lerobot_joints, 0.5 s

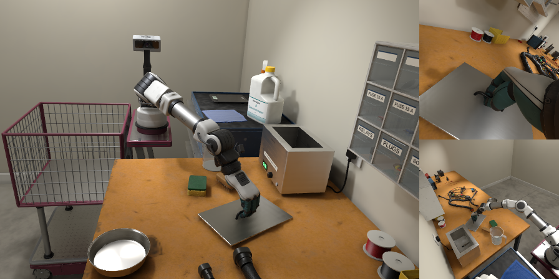R joints -86 -67 -129 58 -49 35 12, 579 -883 885, 10 7 -99, 51 -86 -1, 0, tips 15 41 124, 21 54 125, 4 49 124, -13 50 122. Camera 296 -1665 1463, 17 91 -38, 99 -16 6
{"j1.pos": -86.2, "j2.pos": -67.4, "j3.pos": -129.3, "j4.pos": 58.5, "j5.pos": -48.6, "j6.pos": 35.4, "j7.pos": 12.0, "grip.pos": 0, "thumb_x.pos": 15.2, "thumb_y.pos": 41.4, "thumb_z.pos": 123.8, "index_x.pos": 21.5, "index_y.pos": 54.0, "index_z.pos": 124.8, "middle_x.pos": 3.5, "middle_y.pos": 49.1, "middle_z.pos": 124.5, "ring_x.pos": -12.7, "ring_y.pos": 49.6, "ring_z.pos": 121.9}

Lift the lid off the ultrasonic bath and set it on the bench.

{"j1.pos": -86.5, "j2.pos": -63.3, "j3.pos": -128.2, "j4.pos": 58.2, "j5.pos": -47.8, "j6.pos": 39.2, "j7.pos": 13.4, "grip.pos": 63, "thumb_x.pos": 15.6, "thumb_y.pos": 4.8, "thumb_z.pos": 123.5, "index_x.pos": 21.6, "index_y.pos": 85.5, "index_z.pos": 124.9, "middle_x.pos": 3.4, "middle_y.pos": 89.5, "middle_z.pos": 123.8, "ring_x.pos": -12.4, "ring_y.pos": 88.7, "ring_z.pos": 120.9}
